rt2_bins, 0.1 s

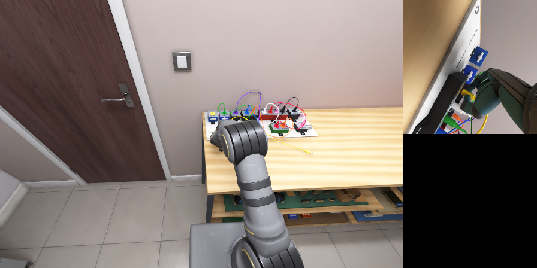R 638 -26 50, 46 -80 -38, 86 51 -2, 1, tips 14 28 90, 16 45 92, 6 38 52. Base. Camera 19 156 646, 68 -3 -73, -4 -100 0

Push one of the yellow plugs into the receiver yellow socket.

0 128 128 128 128 128 128 255 129 130 126 128 126 126 128 128 128 128 128 128
